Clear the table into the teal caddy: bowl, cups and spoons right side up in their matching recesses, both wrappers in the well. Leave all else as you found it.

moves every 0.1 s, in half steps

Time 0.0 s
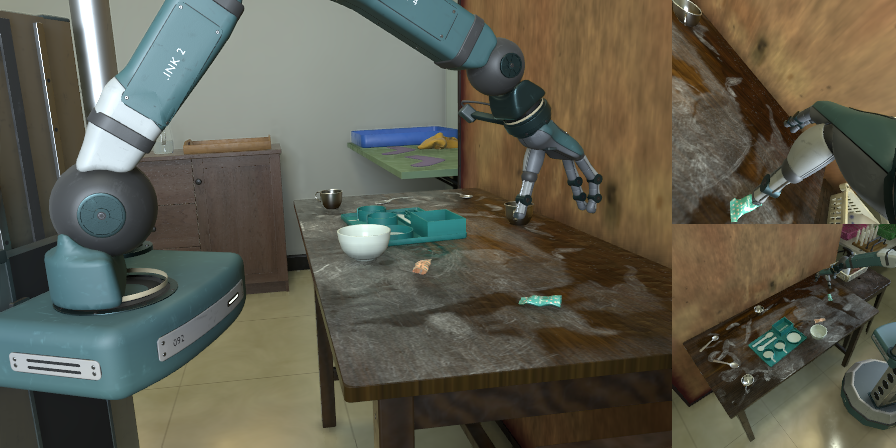C512 R579543463500600500595500531096t515488623i521606624m504606625e476454426

Rt500501500i500499500m500499500
R494502506502502499500t500512501i500488501m500488500
R483506515504502500500t500511501i500486501
R464512529510506501500t500514501i500487501m500488500
R444518546515508502500t500508500i500499500
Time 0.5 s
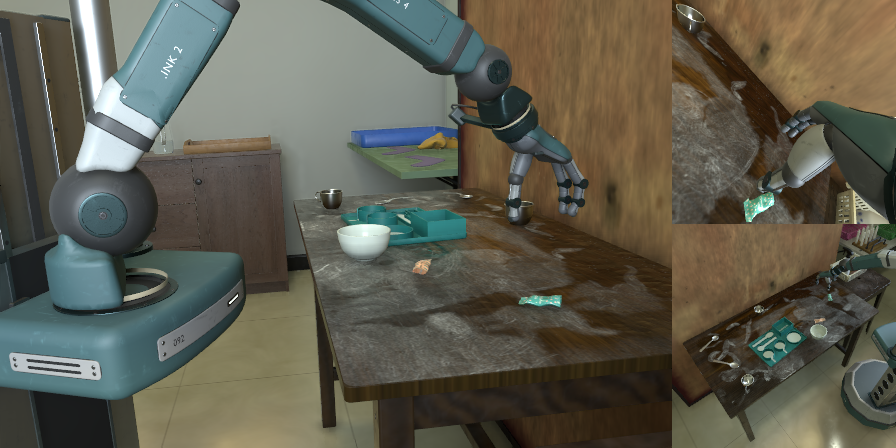C512 R574545467500600505596499528075t515502625i521591626m504593625e474453426

R428524558520510502500t500509501i500495500
R419528564523510503500t500504500i500497500m500495500
R418530565524510504500m500495500
R418534565524510504500t500502500i500499500m500499500
R418536565523510507500t501514499i500491500m500496500
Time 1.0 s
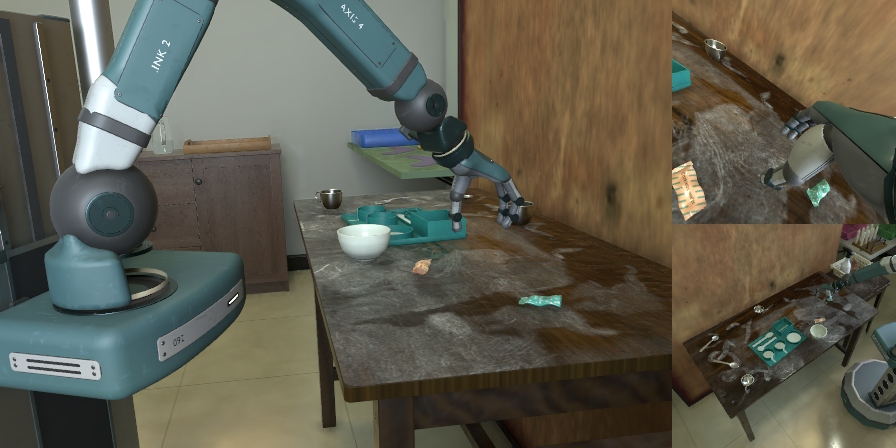C512 R554553483499597524598496519064t515508625i521587626m504588625e465450429

R414540562523508507500t500499500i500501500m500499500
R419542559523508507500t500507500i500495500m500495500
R423546554521506508500t499493500i500503500m500500499
R439544542516504507500m500501500
R463538527510502505500m500502500
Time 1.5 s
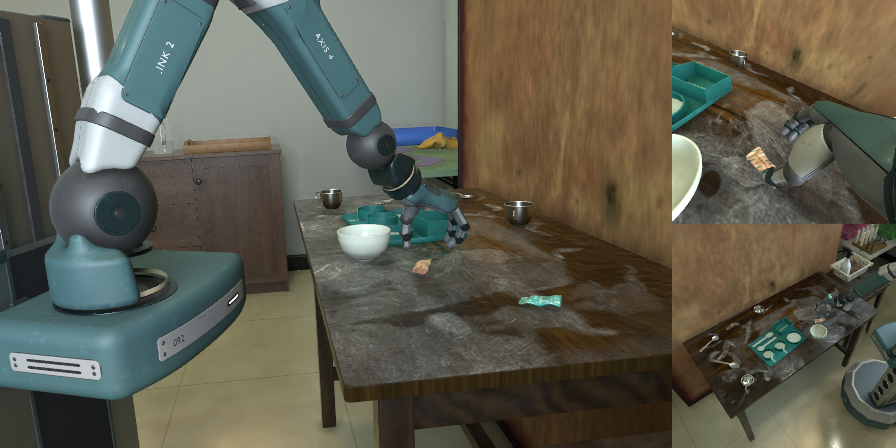C512 R537562496496592540599499513060t515510625i521585626m504586625e463450434

R482526513
R493512507503500501500
hold
hold
R500500500t500501500m500499500
R499508503t500505500i500497500m500495500
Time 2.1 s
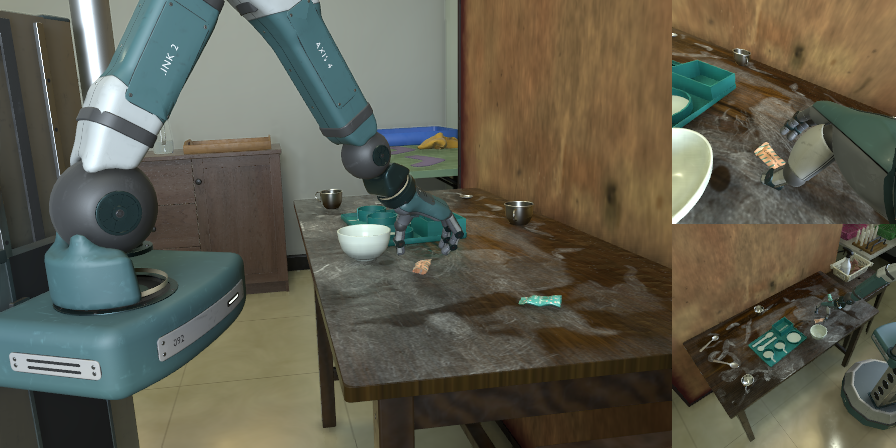C512 R534566498495591542599500512063t515508625i521586626m504586625e464451436

R499516503
R500526504m500495500
R500528504t500504500i500496500m500495500
R499524503m500495500
R500516500t500504500i500496500m500495500
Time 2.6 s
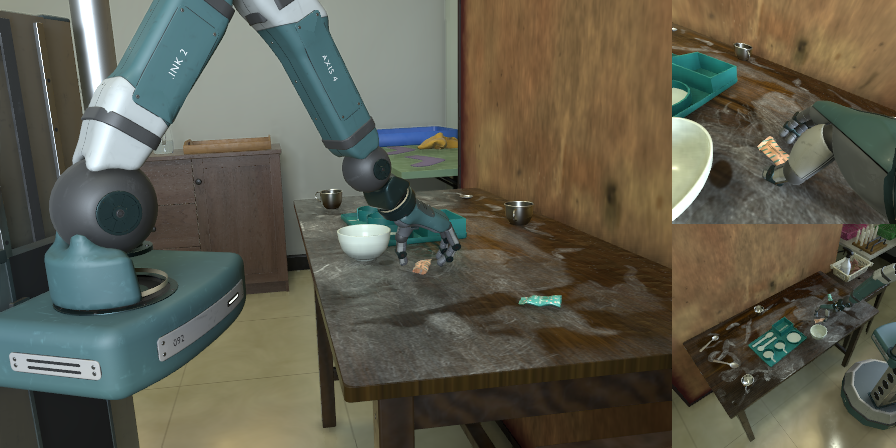C512 R534571499495590542599500513051t515514625i521581626m504578625e468454439

R499508498t500504500i500495500m500495500
Rt500504500i500494500m500495500
R497504499498500501500t500504500i500494500m500495500
Rt500504500i500493500m500495500
Rt500504500i500493500m500495500
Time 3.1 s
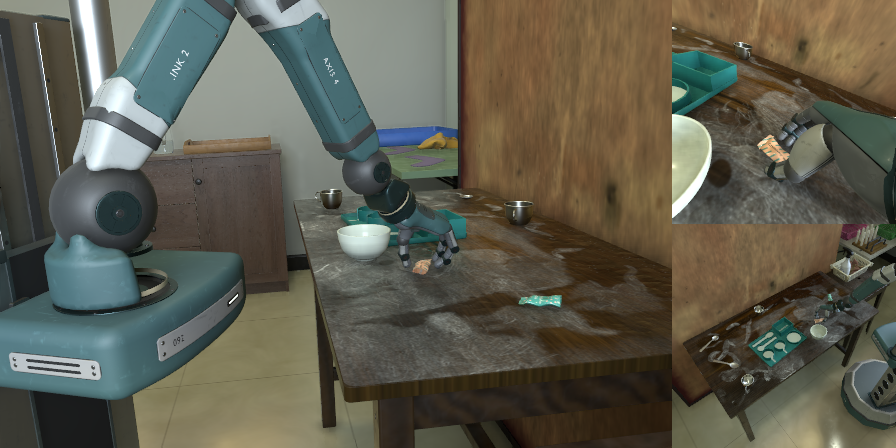C512 R535572499495591542599499513038t515520625i521573626m505573625e468454439

Rt500504499i500493499m499495500
Rt500505499i500493499m499495500
Rt500504500i500494500m500496500
Rm500496500
Rt500503500i500495500m500496500
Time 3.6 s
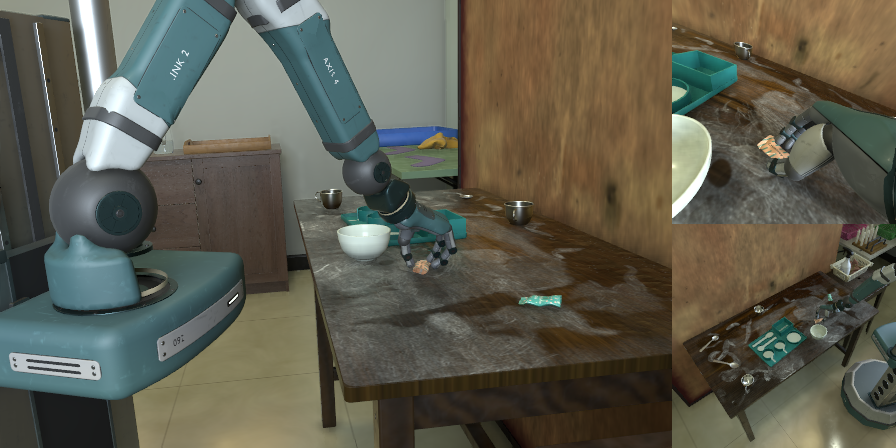C512 R535572499495591542599499513025t515525624i521563626m504567625e468454439

Rt500504500i500494499m500496500
Rt500504500i500494500m500496501
Rt500504500i500495500m500496500
Rt500504500i500496500m500496500
Rt500504500i500494500m500495500
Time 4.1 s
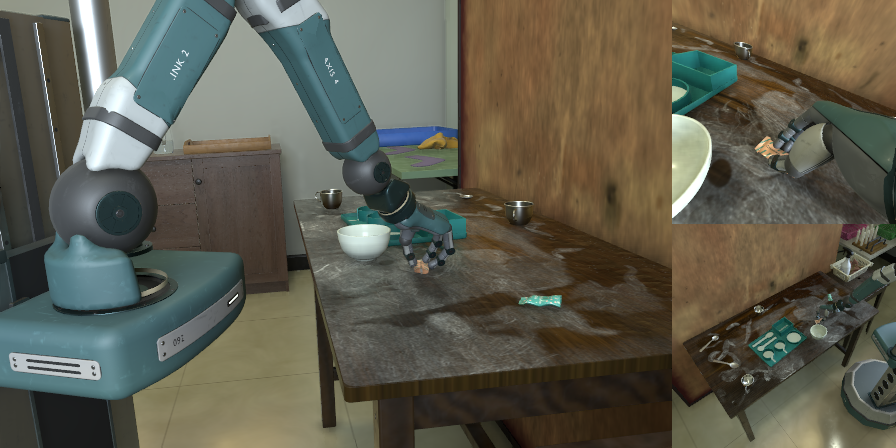C512 R535572499495591542599500513013t515531624i521555625m504562625e468454439

Rt500504500i500495500
Rt500504500i500494499m500496500
Rt500505500i500494498m500496500
Rt500505500i500496499m500496500
Rt499505500m500496501
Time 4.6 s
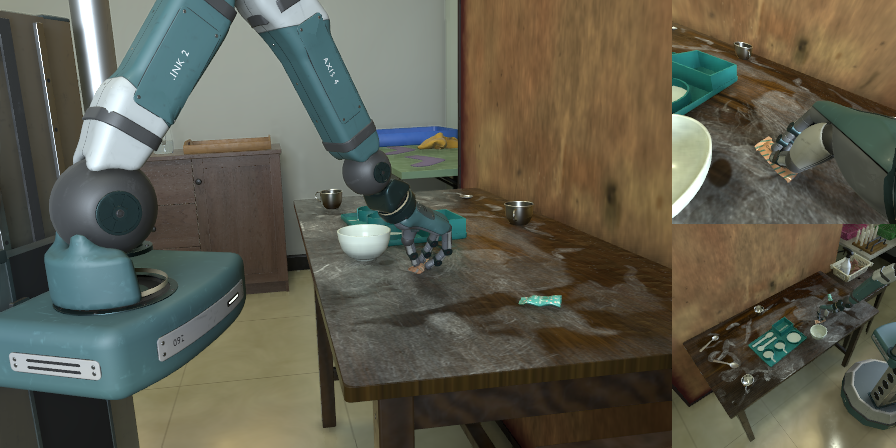C512 R534572499495591542599500513000t516536625i521548625m505556625e468454439

Rt500505500m499496501
Rt500506499m499496500
R498498501t500507500m500495500
R499486503t500508499m500495500
R505468516499496498500m500495500
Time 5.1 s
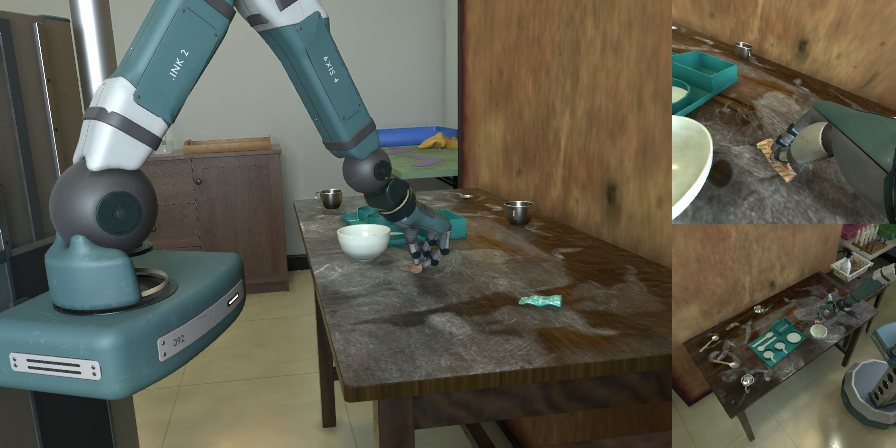C512 R534571499494591542599500513000t515539626i521549625m504551626e467454439

R514454543500490496500t500508497i499496498m500497498
R522450571499486494500t501514495i499492497m501495497
R528454591498484492500t502520493i498488495m501493496
R532456602498482492500t502520493i498487495m501492496
R531462608498480489500
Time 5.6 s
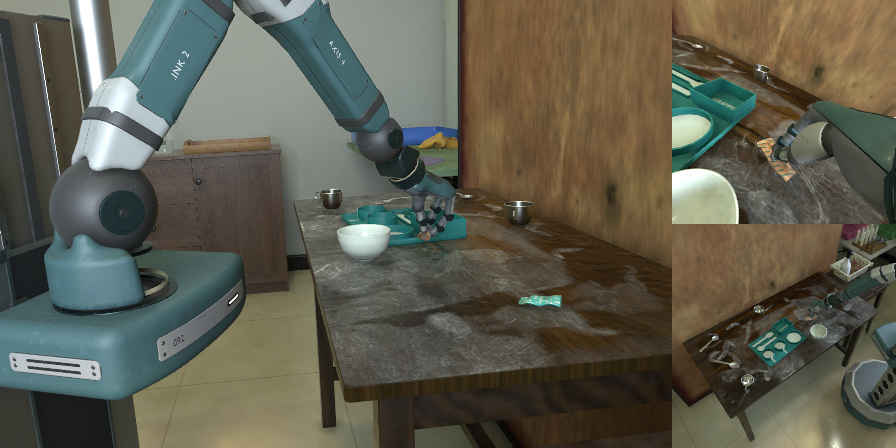C512 R541559517494592539597495525000t515540625i519549625m504551627e467455443

R530468611498480489500
R528476612500482488500
R528484614500482488500t502521492
R527494613500482488500
R525510609499484491500
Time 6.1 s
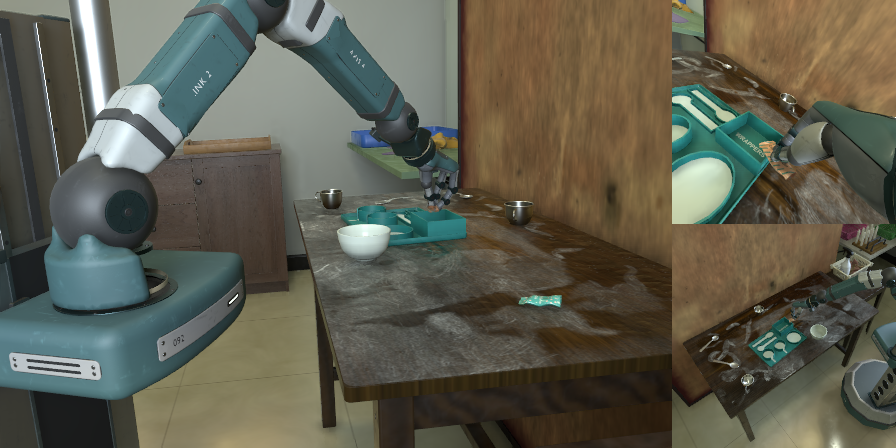C512 R548554545497593537590487541000t515539626i517548624m504551627e473466456

R521534600501486490500
R516554577502490492500
R509564541501494494500
R501558513
R498542501
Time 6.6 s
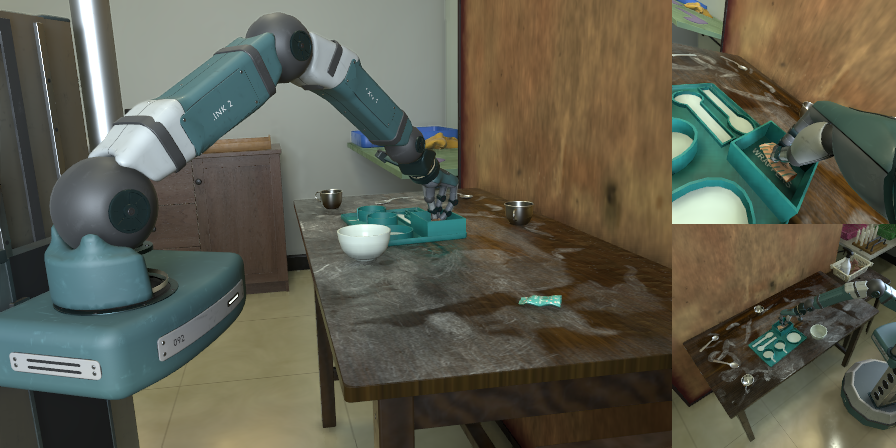C512 R552566561498593536586483548000t515539626i517548624m504551626e479481467

R499526498
hold
R502504499
hold
hold
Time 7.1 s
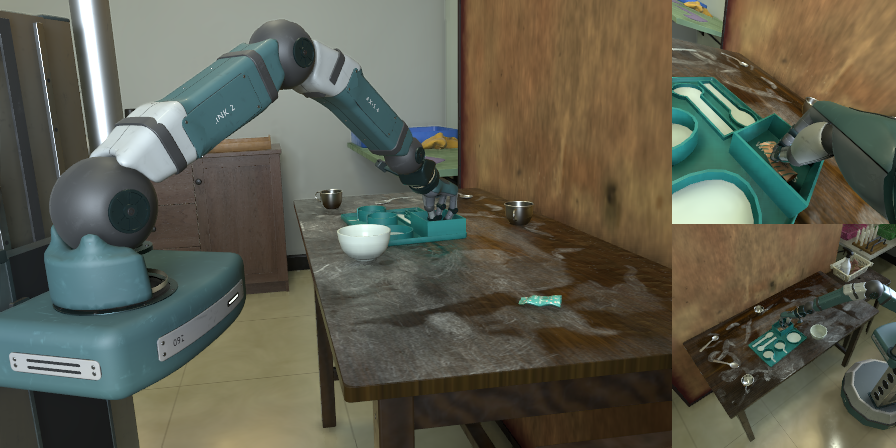C512 R552569561498593537586483548000t515539626i517548624m504551626e480483468

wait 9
R499490498t502519493i502490496m501494496
R499478498t501510496i503496499m500500498
R500464500t500499498i503507501m500507499
R500456500t500494499i501512501m500509500
R500458500i501511500m500509500
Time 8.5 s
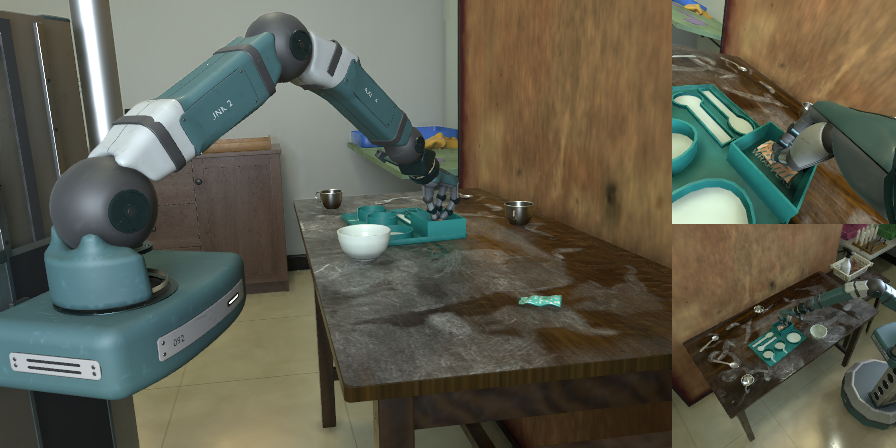C512 R552563561499593537586483548001t515538624i521552626m504556625e479480466

R500470500i501509500m500505500
R500484500i501504500
hold
hold
hold
R503488493499500498500t500489500i500512500m500511500
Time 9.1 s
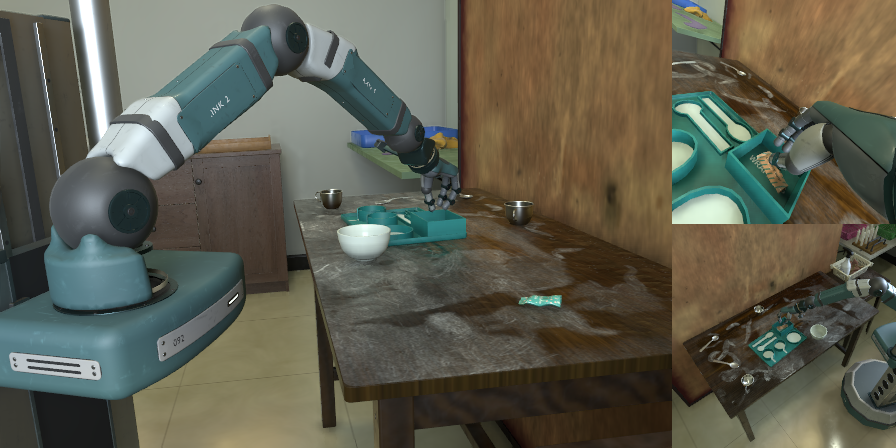C512 R552559561498593536586483548012t515533624i522560626m504561625e478478465

R505476481496498498500t500477500i500523500m500518500
R511468453491498494500t500478500i499522500
R518470426487496489500m500514500
R521478408485494488500
R523484399483494487500
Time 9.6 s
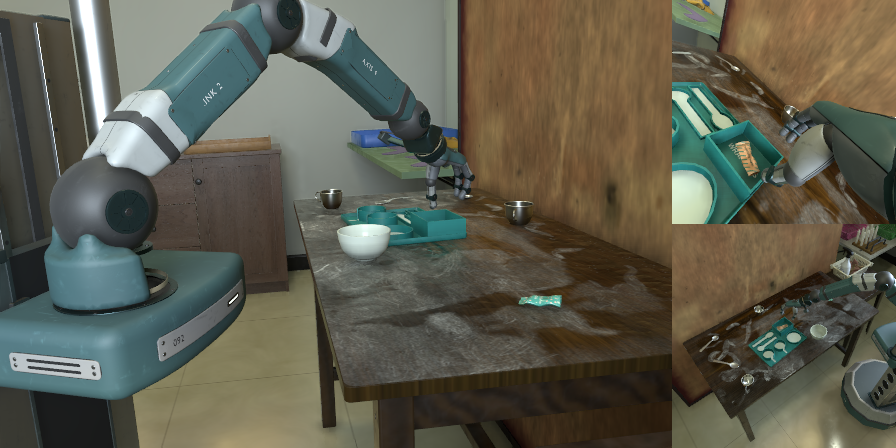C512 R555553547504596529583481552058t515510625i521584626m504582625e476470458

R523492397481494488500
R522496395481494488500
R521498393481494488500
R521500393481494488500
R519502392479494489500
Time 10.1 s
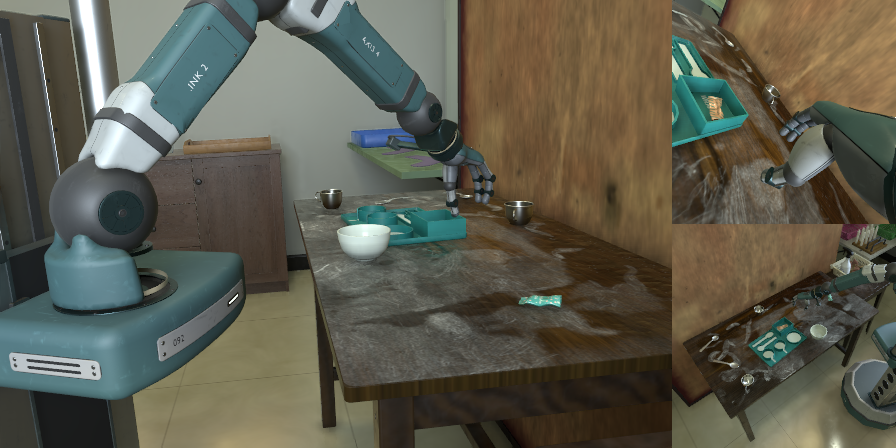C512 R561552520514598514578481559060t515509625i521584626m504584625e474460446

R517504394479496489500
R517506394480496491500
R516510392479496492500
R516510392479496492500
R514510393479496492500
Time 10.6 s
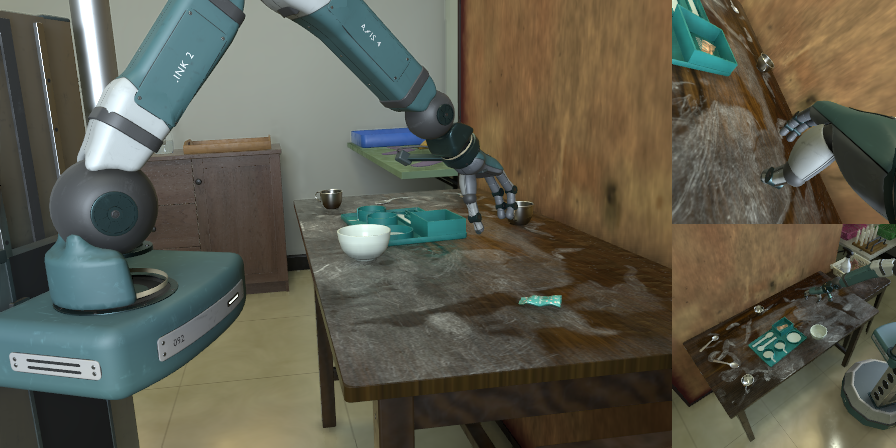C512 R565554493522597497574485565060t515509625i521584626m504584625e472455436

R513514391479496492500
R511516392478496495500
R510518390478496495500
R509520392478496495500
R507524397479498496500
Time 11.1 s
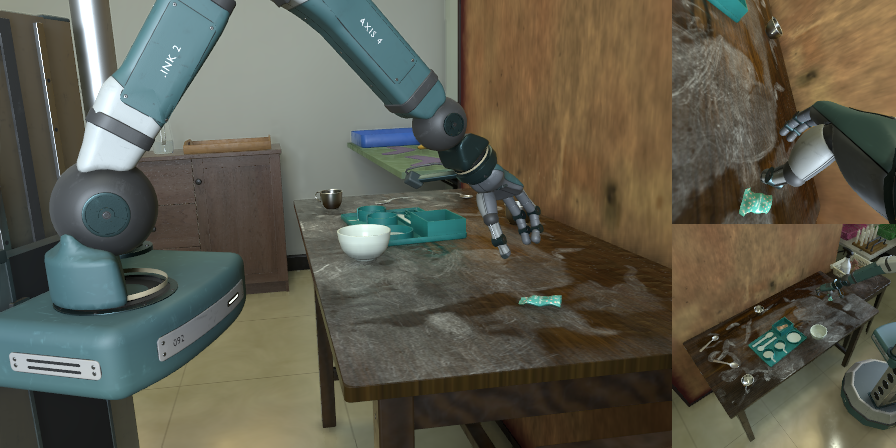C512 R567558465528594480571494570060t515509625i521584626m504584625e472452428

R506528407482498497500
R505528431486498497500
R502524457492498498500
R502514480
R501506490498500501500
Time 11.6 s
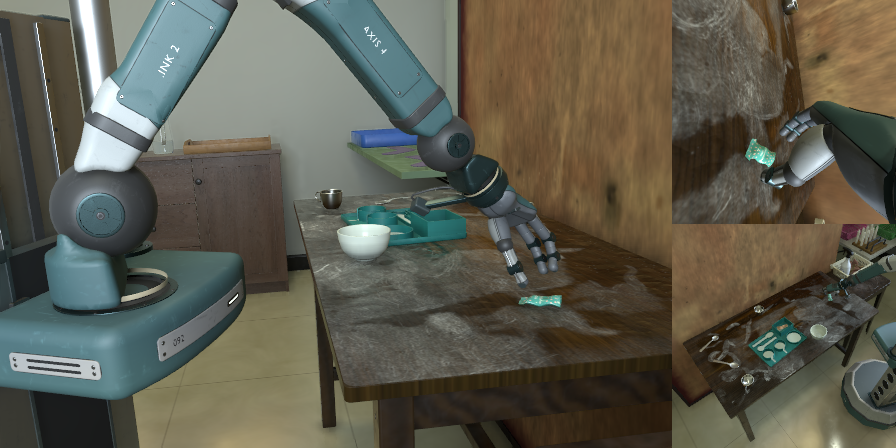C512 R568564450530591471570500571060t515509625i521584626m504584625e474453425

hold
hold
R501508497t500506500i500496500m500495500
R500520496
R499532494500502500500t500506500m500495500
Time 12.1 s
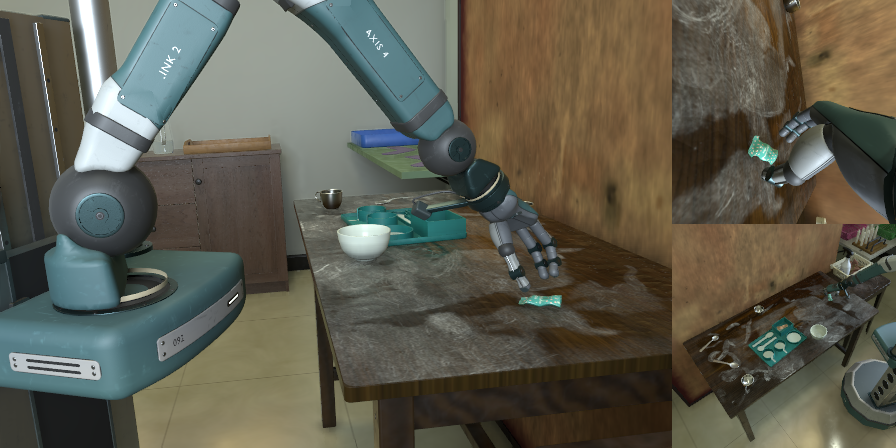C512 R568566449530591470570500571053t515513625i521581626m504580625e475454425

R500534496t500504500i500495500m500495500
R501530497t500504500m500495500
R500520500t500504500i500495500m500495500
R500510500t500504500i501494500m500495500
Rt500504500i501494500m500495500
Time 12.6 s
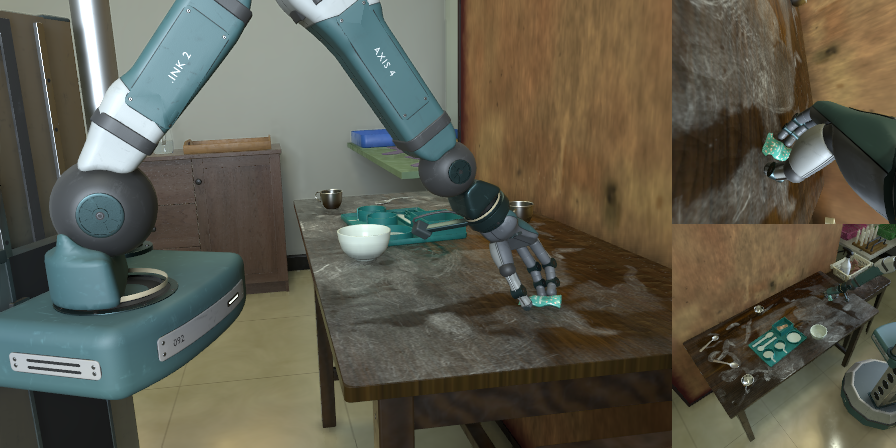C512 R568572449530591470571500571040t515519625i521575626m504573625e479456425

Rt500504500i500493500m500495500
R499502498t500505500i500493500m500495500
Rt500505500i500493500m500495500
Rt500505500i500493500m500495500
Rt500505500i500492499m500495500
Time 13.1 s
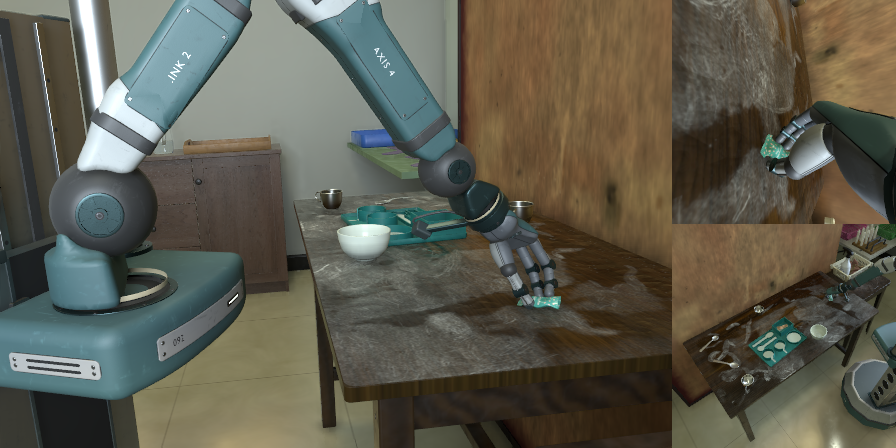C512 R568572449530591470571500571025t515526625i521566626m504565625e479456425

Rt500505500i500492499m500495500
Rt500505500i500493500m500495500
Rt500505500i500494500m500495500
Rt500506500i500494500m500495500
R500502500t500506500i500492499m500495500
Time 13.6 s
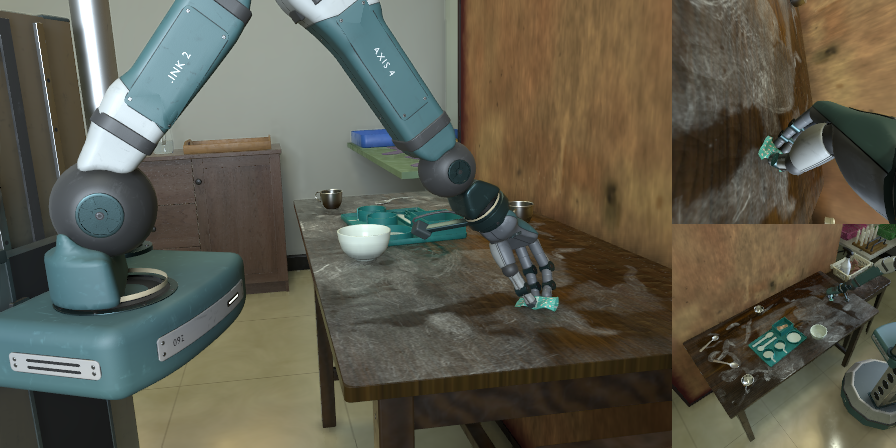C512 R568572449530591470571500571011t516532625i521558626m504559625e479456425

Rt500506500i500493499m500495500
Rt500506500i500493499m500494500
Rt500507500i500494499m500494500
Rt500508499m500494499
Ri500496499m500499499
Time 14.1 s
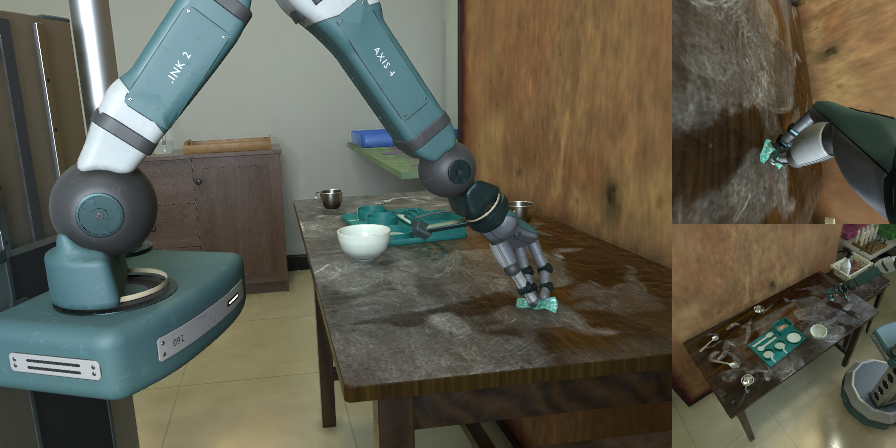C512 R568572449530591470571500571000t515537626i521551626m504550626e479456425

Rt501512496i499493497m500498498
Rt501518494i499489496m501496498
Rt502522492i498485494m501495498
R500496500
R499484503
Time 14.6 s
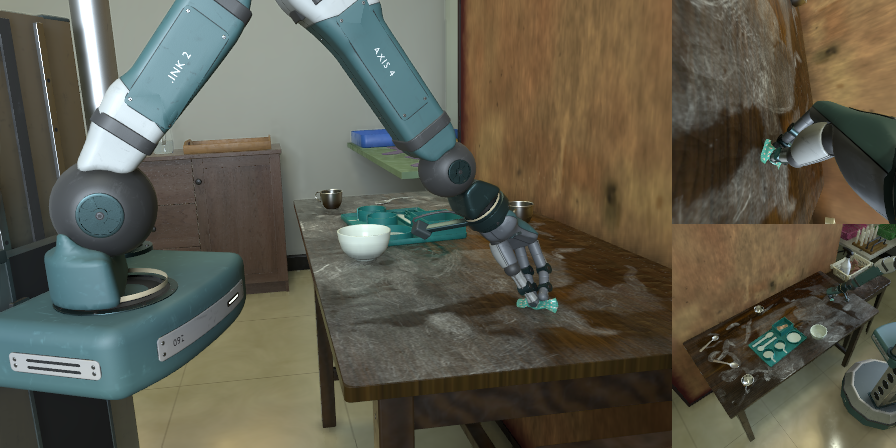C512 R568572449530591470571500571000t514538626i520552626m505549625e479456425

R500470516500496500500t502518494i500488495m500496498
R500458542500492500500t502513496i501491497m500498499
R498456569500486500500
R496458594500482500500
R493464607500480500500
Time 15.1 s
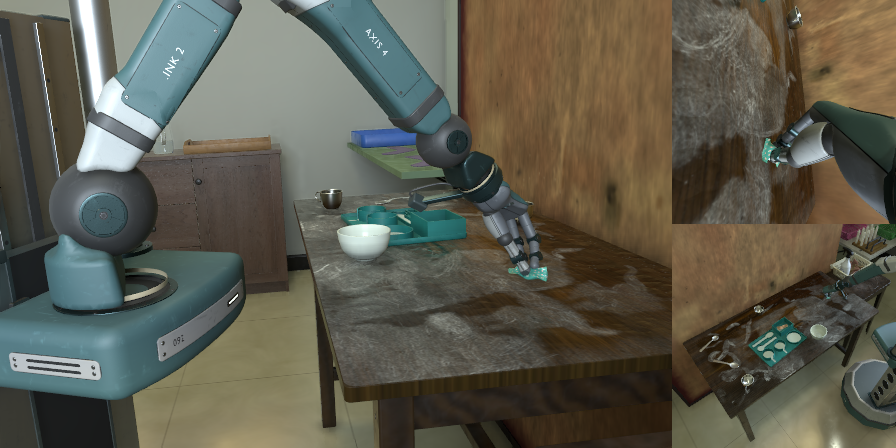C512 R568563461532591473564500577000t515538626i522552626m504549625e474454428

R492470613500480500500
R488474615500480500500m500497499
R487478616502480499500
R485480617502480499500
R485482617500480500500m500498499
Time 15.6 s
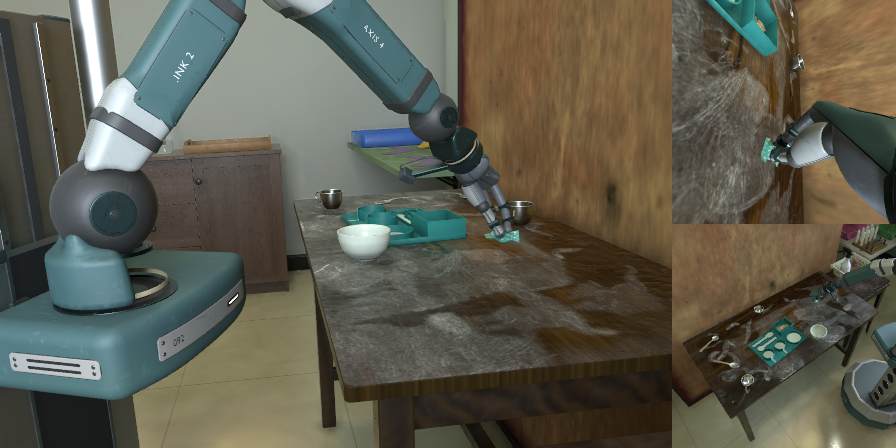C512 R566556490537591479549500587000t515537626i522552626m504549625e473456437

R483484618500482500500
R481488617502482499500
R478490617502482499500
R477492615500482500500t501514495i499490496
R477494615500484500500t501513496i499491497
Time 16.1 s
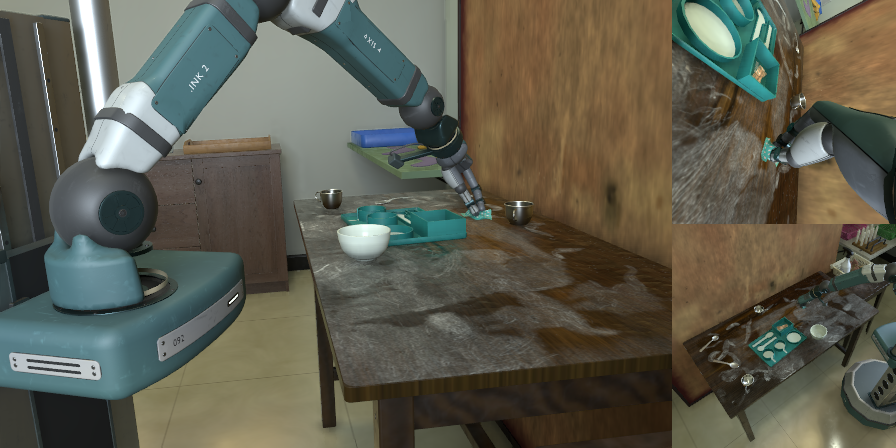C512 R562553520540591485534501594000t515538626i522552626m504548625e475462449

R475498616502484499500t501514496i499490497
R472502616502484499500t501515495i498489496m500497498
R470508615500484500500t501517494i498488495
R469518610500486500500t501518494i497487495m500496498
R470534605502486499500t501520493i498486494
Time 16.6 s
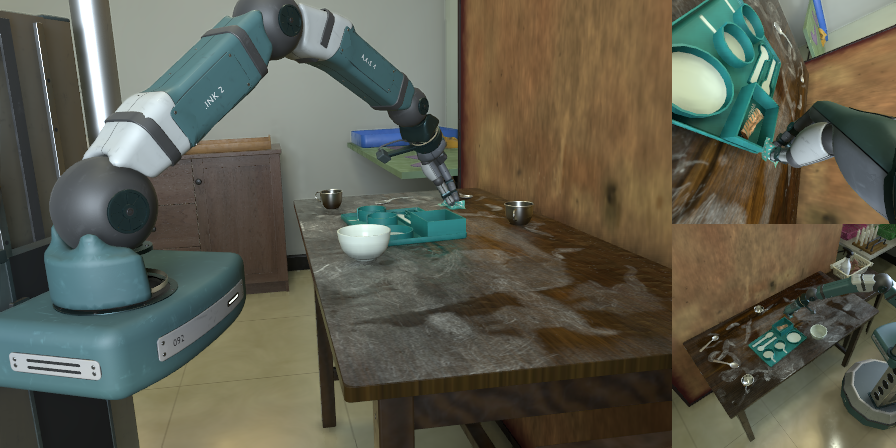C512 R555554549541591490521501598000t515539626i522552626m504548624e476474463

R475546586502490499500t501521492i498485494
R484556550502494499500
R494556520t501518493i497486494
R496542505t501516494i497487495m501498499
R497526502t501511496i497490496m501500499
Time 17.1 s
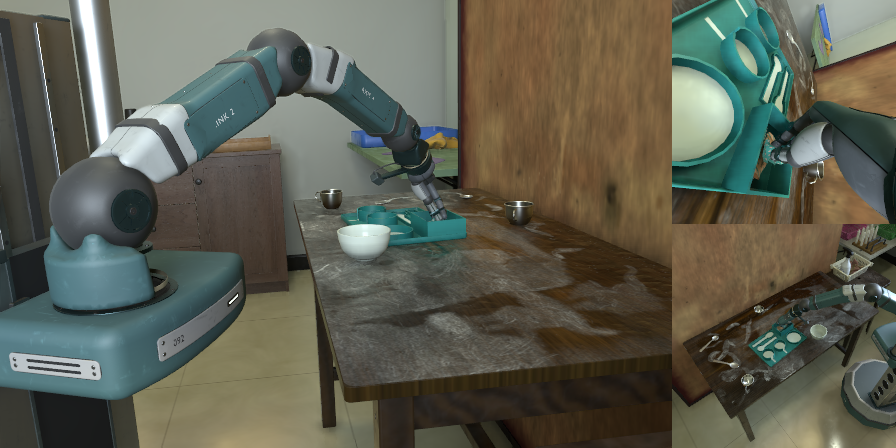C512 R552567561542591493516500599000t515540625i523553626m504547624e478486471

R497512499t501511497i498490497
Rm500499500
hold
R500498500
hold
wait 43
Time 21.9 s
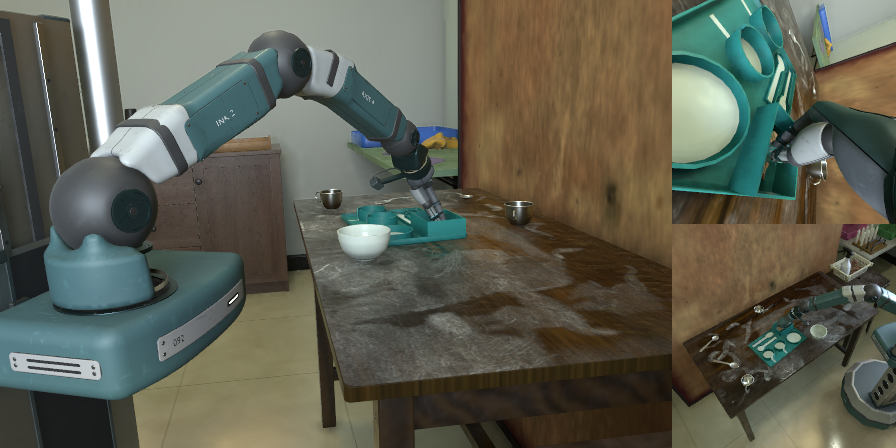C512 R552568561542591494516500599000t515540625i523553626m504548625e478486471

R500492500t501510497i498491497m500500499
R500482500t501505498i498495498m500504500
R500466500t501498499i499503499m500509500
R500458500t501494499i499507499m500512501
R500462500t501494499i500511500
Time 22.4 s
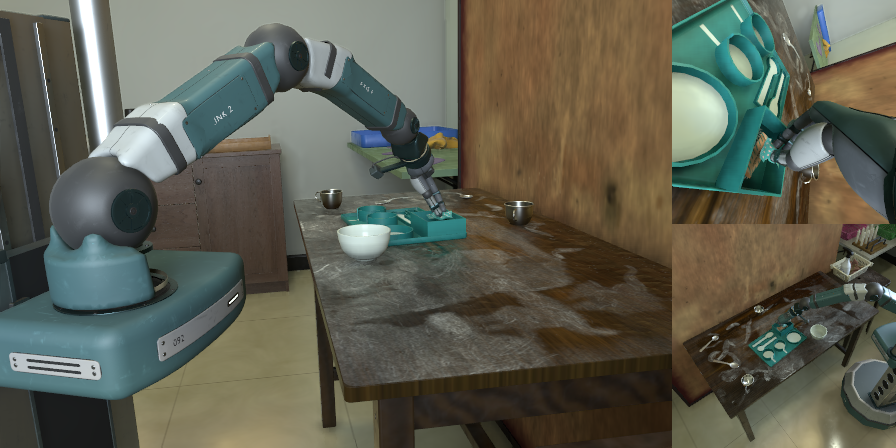C512 R552561561542591494516500599005t515536624i521556625m504558625e477484470

R500474500i500508499
R499488498t500498500i500502500
hold
hold
R500500500
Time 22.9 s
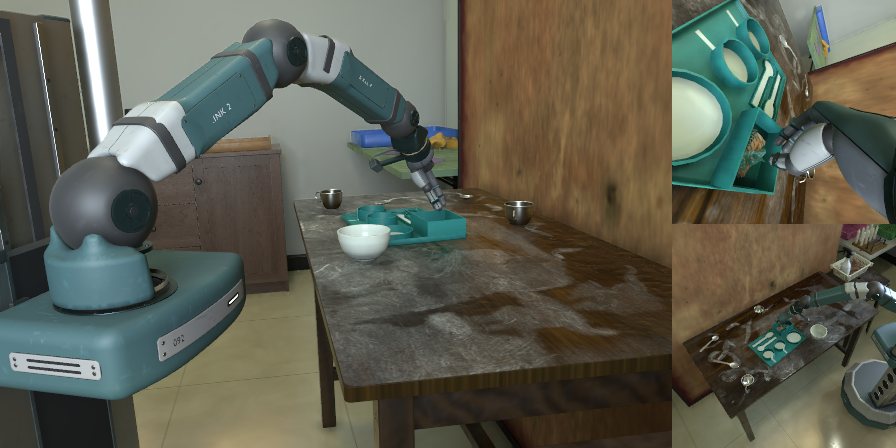C512 R552559561542591494516500599012t515533624i521560625m504560625e477482469

hold
Rt500498500i500502500m500502500
R494492494t500486500i500514500m500514500
R487482487503502501500
R468472468508508505500
R449468447514514508500
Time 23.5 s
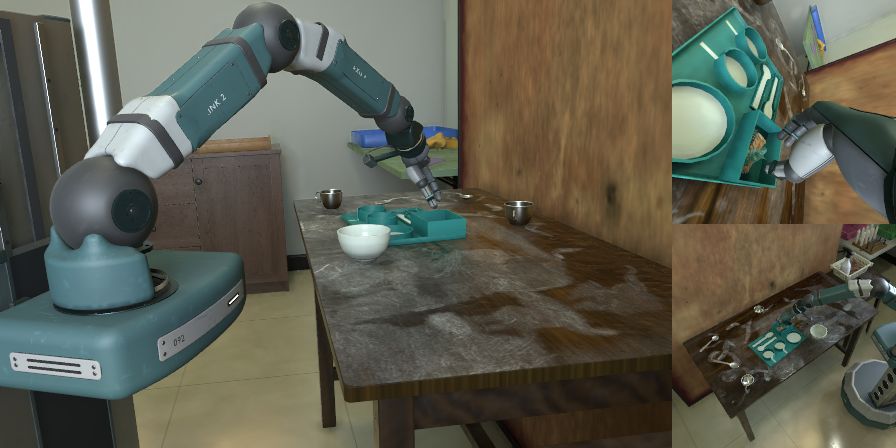C512 R548555557540592495519497598039t515520624i521574626m504574625e475477467

R433470429518518510500
R426476421519518512500
R422484419519520512500
R422488419520518514500
R421492417520518514500
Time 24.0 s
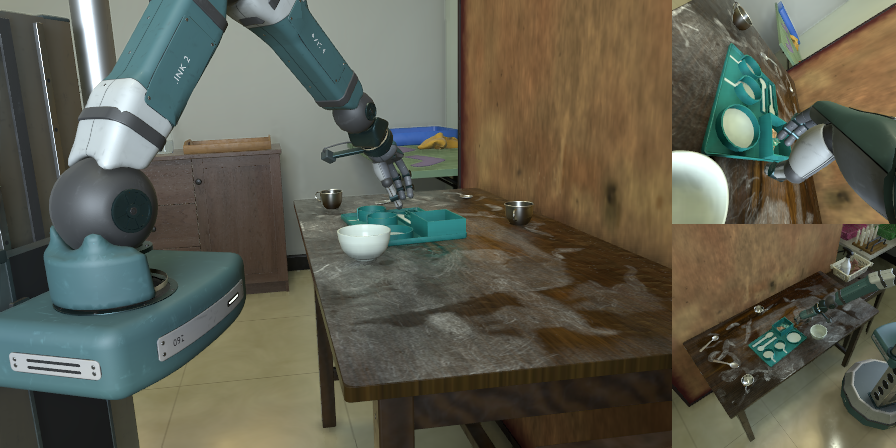C512 R528550537531595507536482591040t515519624i521574626m504574625e461456450

R421496417520518514500
R421500417520518514500
R423502416521518515500
R425508419520516514500
R430514423520514514500
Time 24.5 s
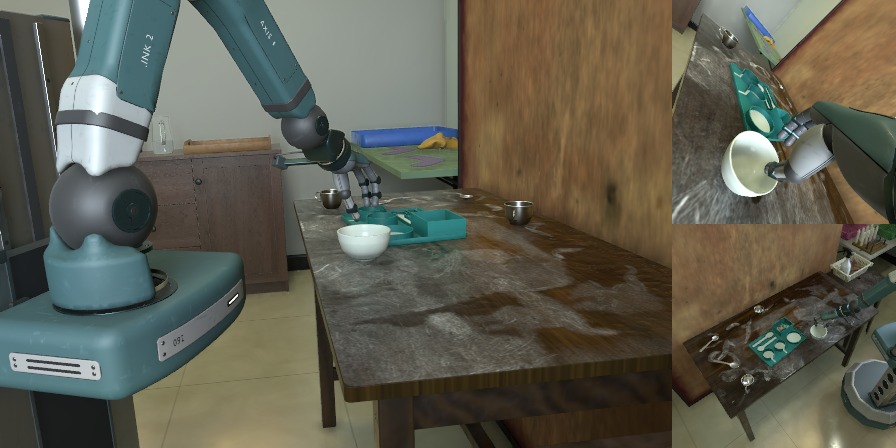C512 R507551517523595521552470580040t515519624i521574626m504574625e448445434

R446520442515512509500
R466524464510508508500
R485520483
hold
hold
R500500500
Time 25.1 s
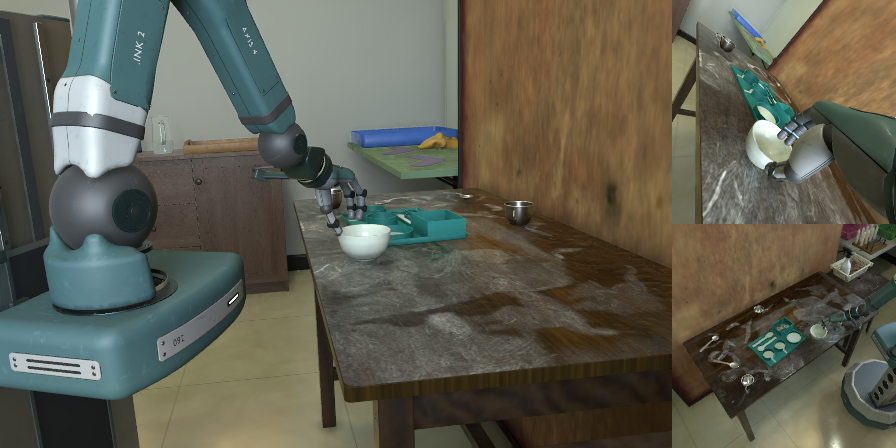C512 R501555510520595526557467575040t515519624i521574625m504574625e445444430

Rt500504500i500497500m500497500
R502506503t500506500i500495500m500495500
R507514507t500506500i500495500m500495500
R507524507t500505500i500495500m500495500
R506530506t500504500i500495500m500495500
R501532502t500504500i500494500m500495500
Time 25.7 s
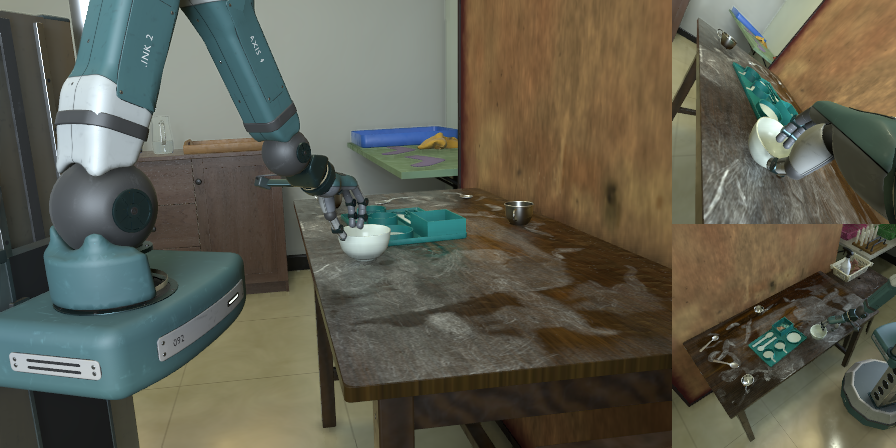C512 R502559511520595526557468576026t515527624i521567626m504567626e449446435

R500530500t500504500i500494500m500494500
R500524500t500504500i500494500m500494500
R500518500t500504500i500494500m500494500
R500512500t500505500i500494500m500494500
Rt500505500i500494500m500494500
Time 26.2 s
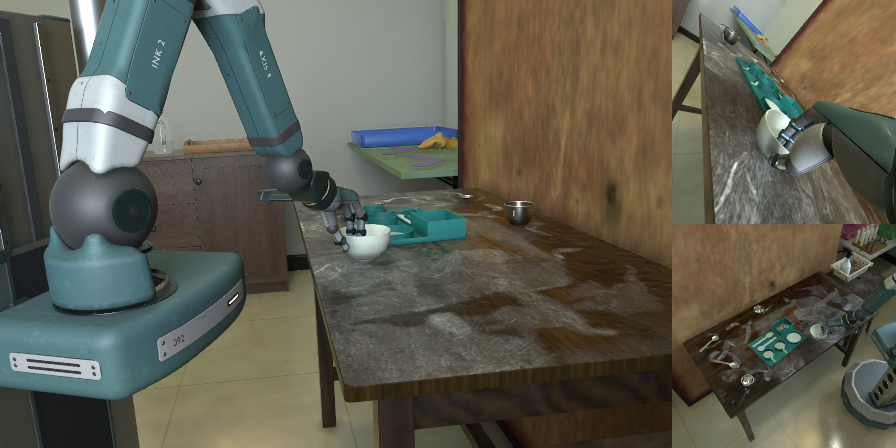C512 R502565512520595526557468576011t515533624i521558626m504558626e452448439

Rt500505500i500494500m500494500
Rt500505500i500494500m500494500
Rt500505500
Rt500503499i500496499m500498499
Rt501514494i499490495m500495496
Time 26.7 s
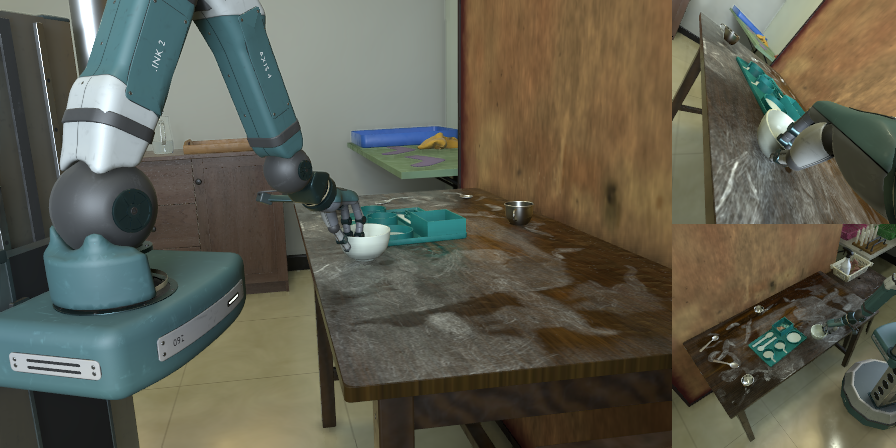C512 R502565512520595526557468576001t515537625i521552626m504553626e452448439

Rt503525489i498483492m501492495
Rt504531485i498480490m501490494
R500492500t504529486
R500484500t504529486
R504472507
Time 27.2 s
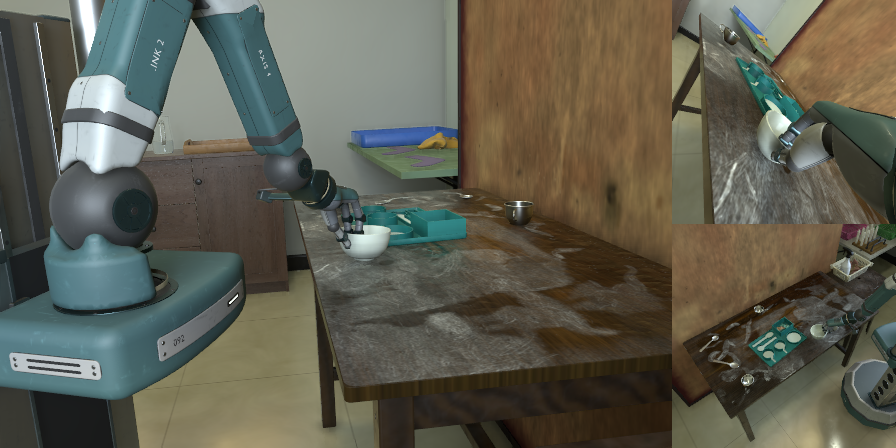C512 R502564512520595526557468576000t515539624i520551625m505552625e451447438

R511460519502500499500i499480490m500490495
R523454545503498498500
R534458571503496498500
R543468589503496498500
R548480597505496497500
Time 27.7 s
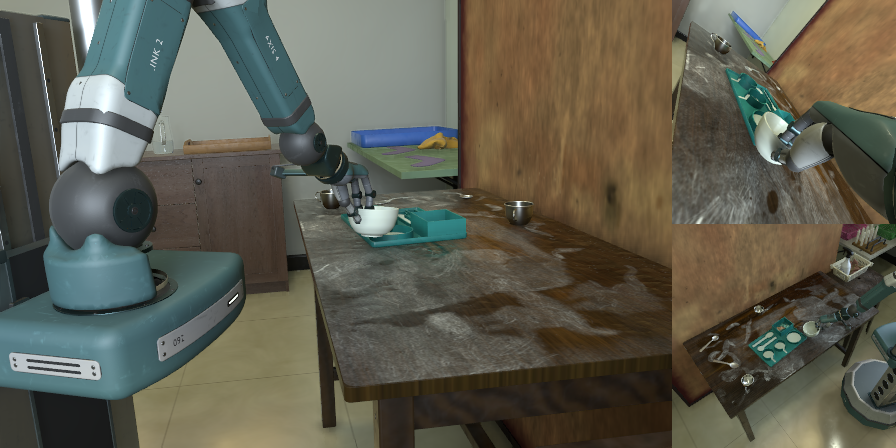C512 R509554525520594528555466576000t515539624i521551625m503552626e452448440

R546492598507496496500
R545506597507496496500
R534516575
R521524546503498498500
R508518521
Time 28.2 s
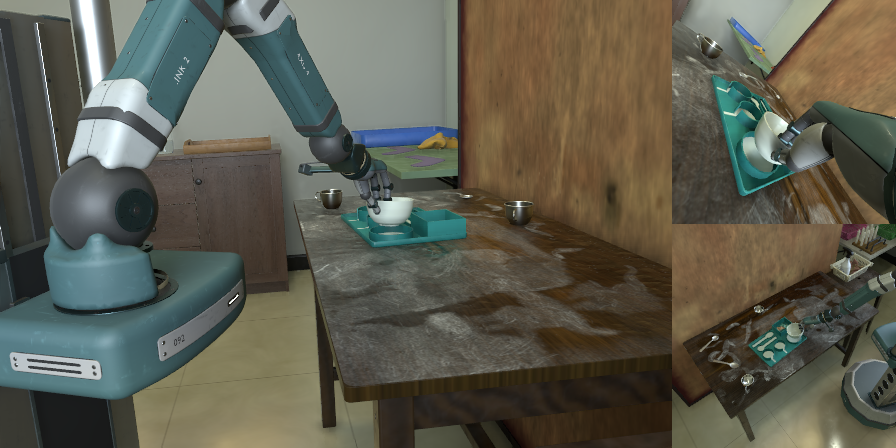C512 R518556545521593531553463576000t515539624i522551625m503552626e460457453

hold
R500502500
Rt503528487m501489494
hold
hold
